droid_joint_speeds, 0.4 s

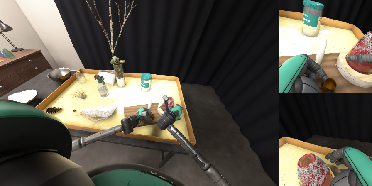R joints 20 16 -56 99 -31 -81 138, 507 -29 92, 68 34 -65, 45 -89 0, 96, tips 15 -13 123, 21 105 124, 4 106 126, -13 107 122, -28 105 102. L joints -2 37 -40 113 -14 -38 111, 426 69 42, 35 -67 -66, -89 -46 0, 10, tips 16 -27 124, 16 -62 125, 6 -44 68, -10 -40 60, -21 -40 54. Torso joints 434. Base. Head 20 44. Camera 79 29 592, 67 25 -70, 34 -94 0

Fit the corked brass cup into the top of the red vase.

[-0.18, 0.53, 0.07, 0.66, 0.20, 0.12, -0.12, 0.00, 0.000, 0.000, 0.000, 0.000, 0.000, 0.000, 0.000, 0.000, 0.000, 0.000, 0.000, 0.000, 0.000, 0.000, 0.000, 0.00, 0.00, 0.00, 0.00, 0.00, 0.00, 0.00, 1.00, 0.000, 0.000, 0.000, 0.000, 0.000, 0.000, 0.000, 0.000, -0.011, -0.002, -0.004, -0.005, -0.001, -0.003, -0.006, 0.000, 0.000, 0.000, 0.000, 0.00, 0.00]
